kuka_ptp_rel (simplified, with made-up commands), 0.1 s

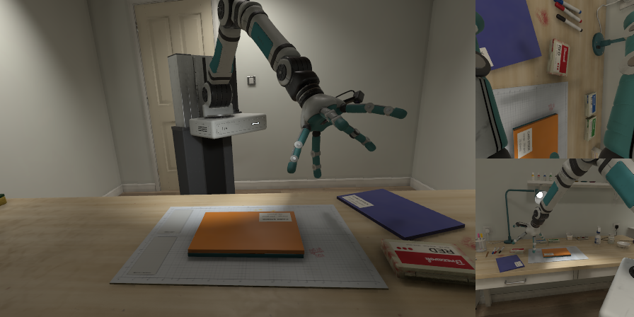R joints 15 34 97 1 5 76, 771 -184 156, 67 -17 -72, -9 -98 16, 158, tips 0 -117 127, 112 -36 129, 70 96 129, -70 95 129, -112 -36 129. Torso joints 595. Camera 1007 -665 285, -75 61 -25, 64 77 -6

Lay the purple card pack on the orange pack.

PTP_REL {A1 -1.13, A2 2.42, A3 -4.80, A4 0.48, A5 7.60, A6 3.62}
